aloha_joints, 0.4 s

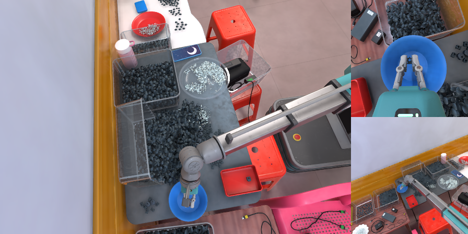R joints -16 176 219 39 -71 112, 920 368 58, 15 66 -74, 98 -22 0, 9. Torso joints 402. Camera 893 387 865, 4 -42 -91, -99 11 -10
[-0.277, 0.176, 0.219, 0.677, -1.244, 1.950, 0.13, 0.402]

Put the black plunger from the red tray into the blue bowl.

[-0.321, 0.189, 0.231, 0.414, -1.326, 2.064, 0.00, 0.403]
